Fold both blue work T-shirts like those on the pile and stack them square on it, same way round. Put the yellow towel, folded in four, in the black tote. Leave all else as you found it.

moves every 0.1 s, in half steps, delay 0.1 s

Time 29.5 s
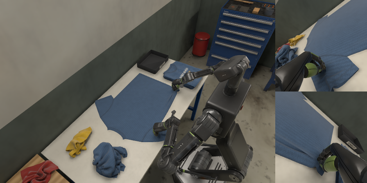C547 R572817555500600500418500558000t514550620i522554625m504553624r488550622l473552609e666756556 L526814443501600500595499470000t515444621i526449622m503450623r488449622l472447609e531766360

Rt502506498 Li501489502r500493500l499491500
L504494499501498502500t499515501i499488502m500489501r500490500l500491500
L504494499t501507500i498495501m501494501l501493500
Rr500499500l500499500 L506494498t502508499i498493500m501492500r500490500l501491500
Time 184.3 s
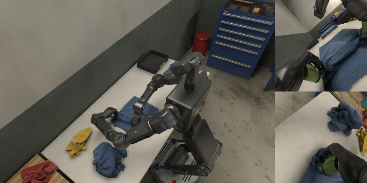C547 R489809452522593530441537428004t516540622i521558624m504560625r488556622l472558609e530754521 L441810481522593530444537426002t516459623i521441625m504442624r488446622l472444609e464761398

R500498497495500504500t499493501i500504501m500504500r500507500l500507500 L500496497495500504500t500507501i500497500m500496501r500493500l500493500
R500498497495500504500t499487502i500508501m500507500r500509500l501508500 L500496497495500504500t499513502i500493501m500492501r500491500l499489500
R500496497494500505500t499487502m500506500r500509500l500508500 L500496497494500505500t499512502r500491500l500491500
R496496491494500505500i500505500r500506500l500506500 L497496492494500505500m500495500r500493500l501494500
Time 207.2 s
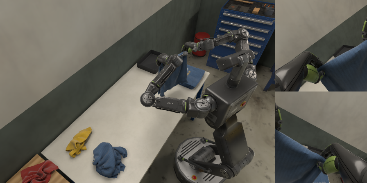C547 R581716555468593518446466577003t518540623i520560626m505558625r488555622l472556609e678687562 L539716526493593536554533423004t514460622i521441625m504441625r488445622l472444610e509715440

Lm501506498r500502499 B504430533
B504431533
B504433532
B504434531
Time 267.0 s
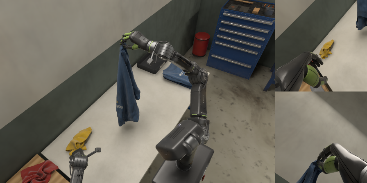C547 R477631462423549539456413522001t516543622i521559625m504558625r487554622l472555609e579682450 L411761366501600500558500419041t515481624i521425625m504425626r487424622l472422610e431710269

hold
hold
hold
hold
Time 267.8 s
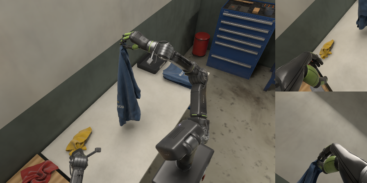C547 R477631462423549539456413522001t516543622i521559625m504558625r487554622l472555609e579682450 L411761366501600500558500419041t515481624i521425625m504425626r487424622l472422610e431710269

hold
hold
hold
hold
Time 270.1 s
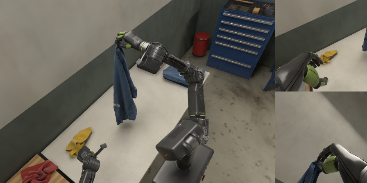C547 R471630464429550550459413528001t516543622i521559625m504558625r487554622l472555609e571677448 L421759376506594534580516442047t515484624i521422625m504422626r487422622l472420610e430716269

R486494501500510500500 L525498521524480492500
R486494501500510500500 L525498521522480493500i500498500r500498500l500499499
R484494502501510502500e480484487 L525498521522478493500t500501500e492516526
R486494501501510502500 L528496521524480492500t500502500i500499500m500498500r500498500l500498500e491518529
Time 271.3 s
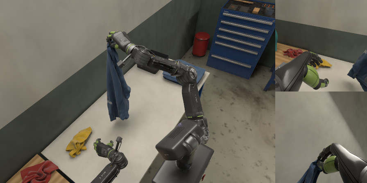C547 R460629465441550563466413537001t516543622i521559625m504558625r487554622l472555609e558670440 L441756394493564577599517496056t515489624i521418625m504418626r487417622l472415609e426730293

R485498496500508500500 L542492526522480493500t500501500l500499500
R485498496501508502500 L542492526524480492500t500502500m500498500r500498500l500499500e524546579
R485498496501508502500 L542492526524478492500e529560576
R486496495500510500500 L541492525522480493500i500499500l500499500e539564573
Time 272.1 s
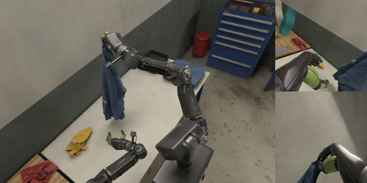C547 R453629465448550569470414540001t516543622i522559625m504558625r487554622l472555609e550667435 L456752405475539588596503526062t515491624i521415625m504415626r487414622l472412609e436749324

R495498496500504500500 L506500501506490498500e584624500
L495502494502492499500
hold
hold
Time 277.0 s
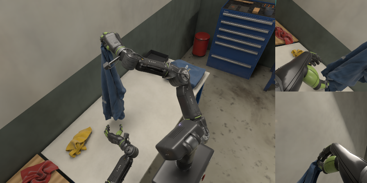C547 R452629465450550571471413541001t516543622i522559625m504559625r487554622l472555609e548666434 L451755419495523597600500505064t515493624i521414625m504414626r487413622l472411609e445771312

hold
hold
hold
hold
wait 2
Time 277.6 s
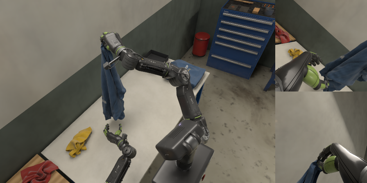C547 R452629465450550571471413541001t516543622i522559625m504559625r487554622l472555609e548666434 L450755421498520598600500502064t515493624i521413625m504414626r487413622l472411609e444771311

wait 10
L498500511500506500500
L495502521500510500500
L493504525500512500500
L493504525500512500500
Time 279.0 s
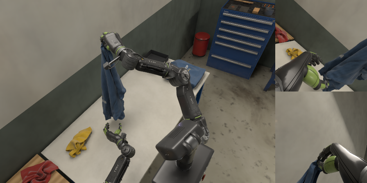C547 R452629465450550571472413541001t516543622i522559625m504559625r487554622l472555609e548666434 L450756423502520598600500498064t515493624i521413625m504414626r487413622l472411609e444770311

L493504525500512500500
L496504525500514500500
L496504525500514500500e489484506
L495504524500512500500e490484507
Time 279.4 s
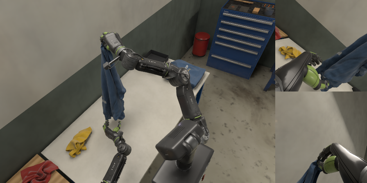C547 R452629465450550571471414541001t516543622i522559625m504559625r487554622l472555609e548666434 L449757429512521597599500488064t515493624i521413625m504414626r487413622l472411609e443768312

L498504524
L505502526
L509502526
L508502524
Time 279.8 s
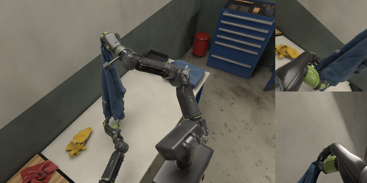C547 R452629465450550571471413541001t516543622i522559625m504559625r487554622l472555609e548667434 L449758435517520596598500483064t515493624i521413625m504414626r487413622l472411609e442767315

L506502525
L506500525
L506502525e506492525
L507502522e505492524
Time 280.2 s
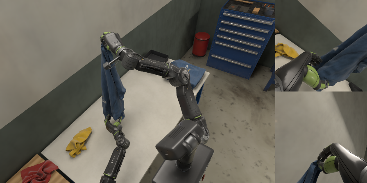C547 R452629465450550571472413541001t516543622i522559625m504559625r487554622l472555609e548667434 L450759441517521596599500483064t515493624i521413625m504414626r487413622l472411609e445767320

L505500514e506496515
Le502498506
hold
hold
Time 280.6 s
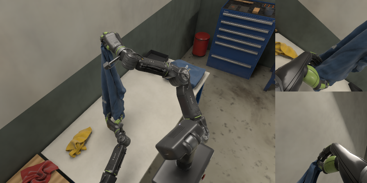C547 R452629465450550571472413541001t516543622i522559625m504559625r487554622l472555609e548666434 L451760445517521596599500483064t515493624i521413625m504414626r487413622l472411609e446766324

hold
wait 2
L499496496
hold
hold
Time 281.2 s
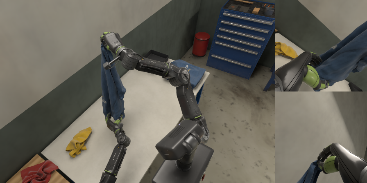C547 R452629465450550571472414541001t516543622i522559625m504559625r487554622l472555609e548666434 L450760445517521596599500483064t515493624i521413625m504414626r487413622l472411609e445766324

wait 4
Lt500498500i500501500m500501500r500504500l500503500
Lt500493500i500504500m500502499
Lt500498500i500501500m500501500
Lt500493500i500504500m500503500r500505500l500505500
Lt500498500i500502500m500501500r500505500l500505500
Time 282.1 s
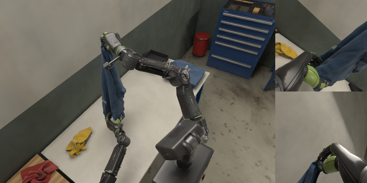C547 R452629465450550571471413541001t516543622i522559625m504559625r487554622l472555609e548666434 L450760445517521596599500483058t515489625i521416625m504416625r487416622l472414609e445766323

Lt500501500i500501500r500499500l500499500
Lt500499500i500501500m500501500r500503500l500503500
Lt500494500i500504500m500503500r500503500
Lt500498500i500501500m500501500l500504500
Lt500493499i500504500m500502500r500503500l500502500
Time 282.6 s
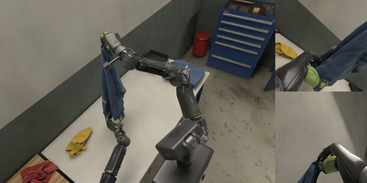C547 R452629465450550571472414541001t516543622i522559625m504559625r487554622l472555609e548666434 L450760445517521596599500483053t515486625i521418625m504418625r487421622l472420609e445766323

Lt500499500i500504500m500505500
hold
Lt500500501i500501500m500501500r500503500l500503500
Lt500493499i500503500m500501500r500503500l500504500
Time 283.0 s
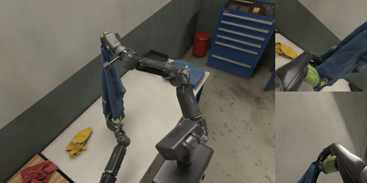C547 R452629465450550571472414541001t516543622i522559625m504559625r487554622l472555609e548666434 L450760445517521596599500483045t515482624i521423625m504422625r487424622l472421609e445766323

Lt501486498i500506499m500502499r500503500
Lt501487497i500507499r500502500l500503500
Lt501488498i500507499m500504499r500503500l500503500
Lt500492498i500506499m500504500r500504500l500503500
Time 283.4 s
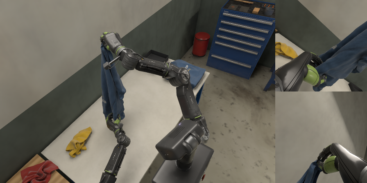C547 R452629465450550571472413541001t516543622i522559625m504559625r487554622l472555609e548666434 L450760445517521596599500483030t516471623i521428625m504424625r487427622l472425609e445766323

Lt500494499m500504500r500504500l500503500
Lt500496499i500504500m500504500r500504500l500504500
Lt500497500i500503500m500504500r500503500
Lt500497500i500503500r500503500l500503500
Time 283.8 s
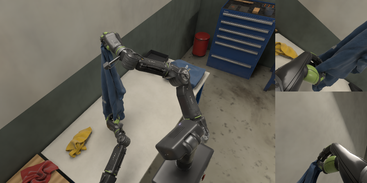C547 R452629465450550571472414541001t516543622i522559625m504559625r487554622l472555609e548666434 L450760445517521596599500483017t516463621i521434624m504429624r487432622l472429609e445766323

Lt500497500i500503500m500503500r500503500l500503500
Lt500497500i500503500m500503500r500503500l500503500
Lt500497500i500503500m500503500r500503500l501503500
Lt500497499i500503499m500503499r500503500l501503500
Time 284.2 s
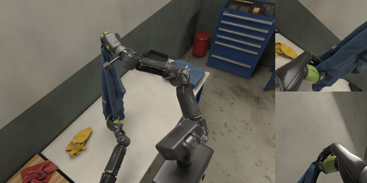C547 R452629465450550571472414541001t516543622i522559625m504559625r487554622l472555609e548666434 L450760445517521596599500483009t516460621i521438624m504433624r487435622l472433609e445766323

Lt500496499i500503499m500503500r500503500l500503500
Li500503499m500503500r500503500l500503500
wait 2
Lt500497500i499503500m500501500r500501500l500501500
Lt500497499i499504500m500501500l500501500
Lt500496499m500502500r500502500l500502500
Li500505499l500502500
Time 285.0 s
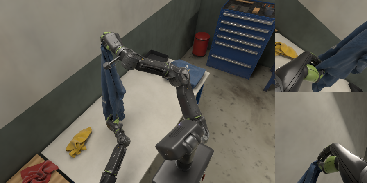C547 R452629465450550571472414541001t516543622i522559625m504559625r487554622l472555609e548666434 L450760445517521596599500483003t516457621i520441625m504438624r487441622l472439609e445766323

Lt501495499m500502500r500502500l500502500
Li500505498
Lt500494498m500502499r500502500l500501500
Li500506498l500502500
Lt500494498
Lm500501500l500501500
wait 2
Lm500502500r500501500
R506498498500498500500 L493490488498500504500i499507498
R514502502499496498500 L481478467493500510500
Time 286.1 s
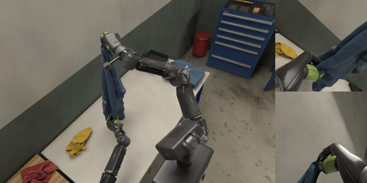C547 R452629465450550571472414541001t516543622i522559625m504559625r487554622l472555609e548666434 L450760445517521596599500483001t516456622i521441625m504441624r487444622l472442609e445766323

R522504506499496498500 L472468451488500514500t500493497l500501500
R524504505499496498500 L471466447489500516500i500508498
R522504506499496498500 L471466447489500516500e465462459
R522504506498496497500 L471468447489498516500e466460458
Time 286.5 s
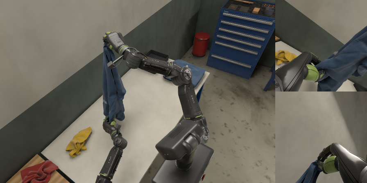C547 R456630467449551569469414541001t516543622i522559625m504559625r487554622l472555609e552668437 L445755436514529595598508483000t516456622i521441625m504442624r487445622l472443609e439761316

R523504508498496497500 L469466448489498516500r500501500e469458458
R523504508499496498500 L470466450489500516500
R523504508499496498500 L470466450489500516500
R520504507499496498500 L472468449488500514500
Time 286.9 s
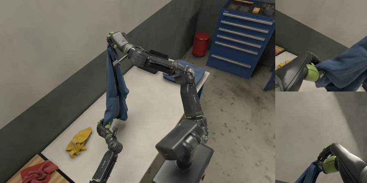C547 R460632469448553566467415541001t516543622i522559625m504558625r487554622l472555609e557670440 L438749425509538592597518483000t516457622i521441625m504442624r487445622l472443609e433752307

R522504509497496500500 L473464450488500514500
R522506506496496498500 L475456456489498516500e481452461
R523506508498496497500 L479452461489498516500
R523504508499496498500 L481452461489500516500
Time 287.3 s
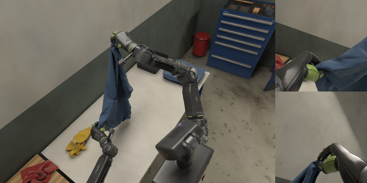C547 R465634471446555564464417542001t516543622i522559625m504558625r487554622l472555609e561672443 L432741415504547588595527481000t516457622i521441625m504442624r487446622l472443609e429744298

R524504509499496498500 L481452461489500516500
R523504508499496498500e523508508 L480450460489500516500
R522506506499496498500e524506505 L479452461489498516500
R523504508496496498500 L480452460489498516500
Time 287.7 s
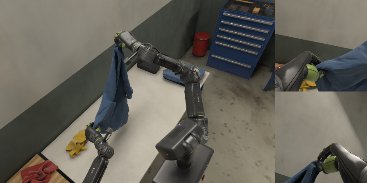C547 R469635474445556562462417542001t516543622i521559625m504558625r487554622l472555609e566674445 L427732407498554584591536479000t516457622i521441625m504442624r487446622l472443609e427734291

R523506508496496498500 L481452461489500516500
R524504509499496498500 L480452463489500516500e501456467
R523506508499494498500 L484448465488500514500
R523504508499496498500 L489440471488498514500
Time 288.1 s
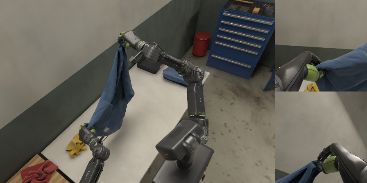C547 R474637476444558559459419542001t516543622i522559625m504558625r487554622l472555609e570676447 L422722399491561579587544476000t516457622i521441625m504442624r487446622l472443609e427726284

R523504508498496497500 L493434478489498516500
R523506508498496497500 L496434481489500516500
R523506508499496498500 L495434479489500516500
R523506508499496498500 L493432478489498516500
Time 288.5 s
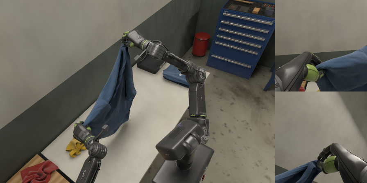C547 R478639478443560556457420542001t516543622i521559625m504558625r487554622l472555609e574678448 L420710393483566573581551473000t516457622i521441625m504442624r487446622l472443609e427717282

R523504508499496498500 L495432479489498516500e505460496
R523504508497496500500 L496434478489500516500e508458497
R523504508496496498500 L496434478489500516500e508462497
R523504508498496497500 L493434478491498514500e507466500
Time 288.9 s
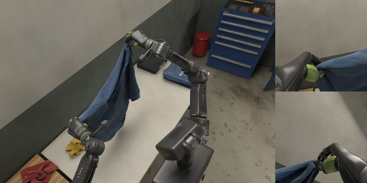C547 R483640480442561554455421541001t516543622i521559625m504558625r487554622l472555609e578681450 L418696389475570567575558468000t516457622i521441625m504442624r487446622l472443609e428708281

R522504509499496498500 L498436484491498514500e508464507
R520504507499496498500 L504436492491500514500e508462514
R519504506499496498500 L509436498490500513500e510460520
R519504506499496498500 L510436500491498512500
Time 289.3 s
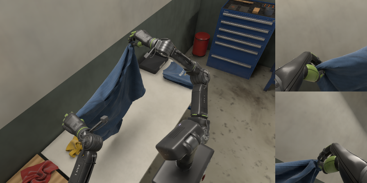C547 R487642482442563551452423541001t516543622i521559625m504558625r487554622l472555609e582684451 L417682386467571562569563464000t516457622i521441625m504442624r487446622l472443609e430700282

R520504507499496498500 L510436500492498513500
R519502506499496498500 L510436500492500513500
R519504506499496498500 L509438498492500513500
R519504506499496498500 L509436498492498513500
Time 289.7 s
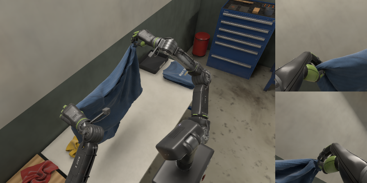C547 R491643484441565549450424541001t516543622i521559625m504558625r487554622l472555609e584686452 L419669387460572556563566460000t516457622i521441625m504442624r487446622l472443609e433692287

R518504504499496498500 L509436498491498514500
R519504506499498498500 L510436497491500514500e521456519
R519504506498498497500 L510438497492500513500e523458518
R518504504498496497500 L509438498492498513500e525460521
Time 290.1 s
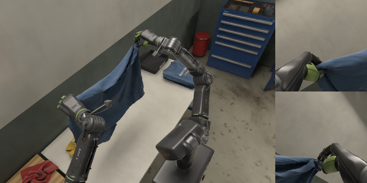C547 R495645486441566546448425540000t516543622i521559625m504558625r487554622l472555609e587688452 L420656387452572551557569455000t516457622i521441625m504442624r487446622l472443609e436683292

R514502502 L506452498493498510500
R507498500 L505474496
hold
hold
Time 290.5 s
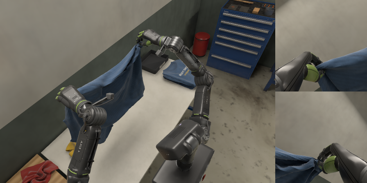C547 R498646488441567545446426540000t516543622i521559625m504558625r487554622l472555609e588690452 L422646387447571547552570452000t516456622i521441625m504442624r487446622l472443609e440677295

hold
hold
hold
hold
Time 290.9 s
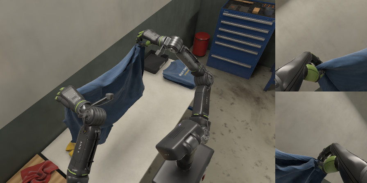C547 R497646488441567545446426540000t516543622i521559625m504558625r487554622l472555609e588689452 L421646387447571547553571453000t516456622i521441625m504442624r487446622l472443609e440677295

hold
L501498494
hold
hold
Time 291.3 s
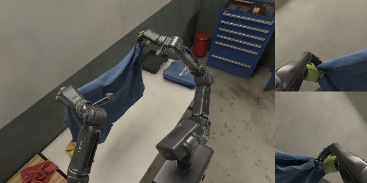C547 R497646488441567545446426540000t516543622i521559625m504558625r487554622l472555609e588689452 L421646387447571547552571453000t516456622i521441625m504442624r487446622l472443609e440677295

hold
hold
hold
hold
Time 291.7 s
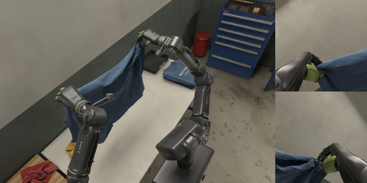C547 R497646488441567545446426540000t516543622i521559625m504558625r487554622l472555609e588689452 L421646387447571547552571453000t516456622i521441625m504442624r487446622l472443609e440677295

hold
hold
hold
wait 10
B499497500
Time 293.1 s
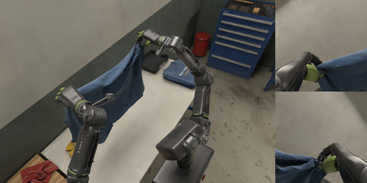C547 R497646488441567545446426540000t516543622i521559625m504558625r487554622l472555609e588689452 L421646387447571547552571453000t516456622i521441625m504442624r487446622l472443609e440677295

B496491500
B493484500
B490477500
R512498503 B487470500
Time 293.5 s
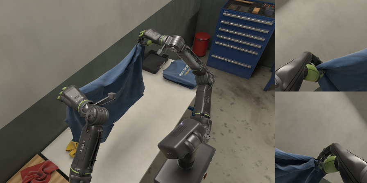C547 R500646489441567545446426540000t516543622i521559625m504558625r487554622l472555609e591689454 L424646389447571547553571453000t516456622i521441625m504442624r487446622l472443609e444677297

B484463500
B482458500
B480453500
B478449500
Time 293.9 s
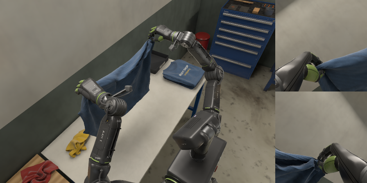C547 R517646499441567545446426540000t516543622i521559625m504558625r487554622l472555609e606690463 L441646398447571547552571453000t516456622i521441625m504442624r487446622l472443609e458677305

B477446500
B475443499
B474440499
B473439500
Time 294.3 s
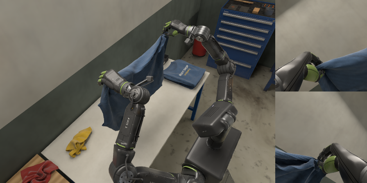C547 R539646512441567545446426540000t516543622i521559625m504558625r487554622l472555609e628689475 L463646412447571547552571453000t516456622i521441625m504442624r487446622l472443609e480677318

B474439500
B474439500
B474440500
B475442500
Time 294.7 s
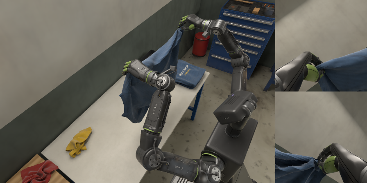C547 R565646527441567545446426540000t516543622i521559625m504558625r487554622l472555609e653689490 L489646427447571547552571452000t516456622i521441625m504442624r487446622l472443609e505677333

B476444500
B478448500
B480454500
B482459499
